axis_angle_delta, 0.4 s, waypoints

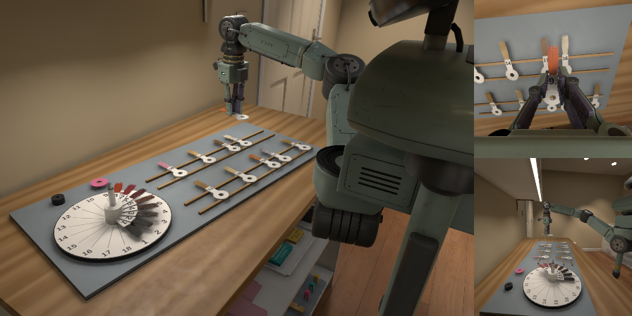R 697 -351 146, 0 -2 -100, -25 -97 2, 18. Base. Camera 120 564 518, 46 -76 -45, -85 -53 3

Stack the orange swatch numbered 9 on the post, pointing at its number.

position: 0.9 16.0 0.0; rotation: 0.09 -0.01 -1.00 5.2; gripper: 1.7
base: 0.0 0.0 0.0
